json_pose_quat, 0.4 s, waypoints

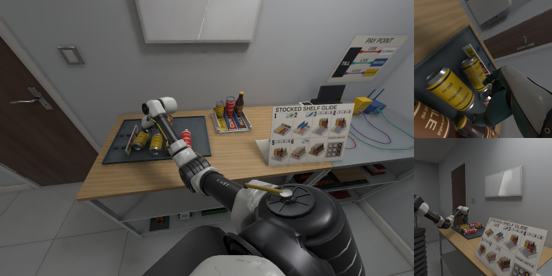R 679 -204 98, 32 -20 -93, 55 84 0, 46, tips 15 5 124, 15 89 125, 7 43 74, -10 40 66, -22 39 60. Base. Head -40 43. Camera 71 -56 602, 54 -47 -70, -64 -77 2
{"arm": {"position": [0.679, -0.204, 0.098], "rotation": [0.185, 0.281, 0.940, -0.053], "gripper": 0.046, "thumb": [0.015, 0.005, 0.124], "index": [0.015, 0.089, 0.125], "middle": [0.007, 0.043, 0.074], "ring": [-0.010, 0.040, 0.066], "little": [-0.022, 0.039, 0.060]}, "base": [0.000, 0.000, 0.000], "head": [-0.698, 0.749]}

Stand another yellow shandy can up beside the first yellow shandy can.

{"arm": {"position": [0.678, -0.205, 0.049], "rotation": [0.184, 0.281, 0.940, -0.053], "gripper": 0.047}, "head": [-0.696, 0.749]}
